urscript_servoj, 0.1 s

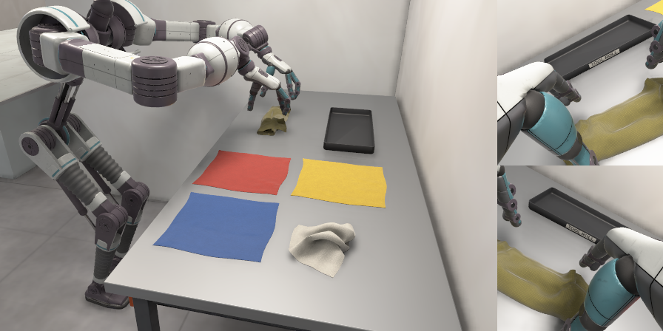R joints 115 27 -89 110 50 -77 87, 722 101 949, -2 16 -99, 100 5 -1, 111, tips 22 -8 153, 29 121 156, 6 126 154. L joints 98 67 -69 115 61 -62 52, 731 285 951, 0 -16 -99, -100 4 0, 111, tips 21 9 153, 29 -120 156, 5 -125 154. Torso joints 403. Base. Camera 1013 -1356 1435, -22 87 -44, 97 24 0
servoj([2.0004, 0.4684, -1.5471, 1.9148, 0.8740, -1.3452, 1.5137]) # right
rq_move(18) # right
set_thumb([0.022, -0.008, 0.153]) # right
set_index([0.029, 0.121, 0.156]) # right
set_middle([0.006, 0.126, 0.154]) # right
servoj([1.7152, 1.1725, -1.2021, 2.0098, 1.0697, -1.0899, 0.9039]) # left
rq_move(17) # left
set_thumb([0.021, 0.009, 0.153]) # left
set_index([0.029, -0.120, 0.156]) # left
set_middle([0.005, -0.125, 0.154]) # left
set_torso([0.403])
set_base([0.000, 0.000, 0.0000])

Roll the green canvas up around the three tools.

servoj([1.9922, 0.4513, -1.5540, 1.9050, 0.8596, -1.3495, 1.5313]) # right
rq_move(24) # right
set_thumb([0.021, -0.005, 0.153]) # right
set_index([0.029, 0.125, 0.155]) # right
set_middle([0.006, 0.123, 0.154]) # right
servoj([1.7018, 1.1670, -1.2071, 2.0148, 1.0502, -1.0826, 0.9193]) # left
rq_move(20) # left
set_thumb([0.022, 0.007, 0.154]) # left
set_index([0.029, -0.125, 0.154]) # left
set_middle([0.005, -0.123, 0.154]) # left
set_base([0.000, 0.000, 0.0001])
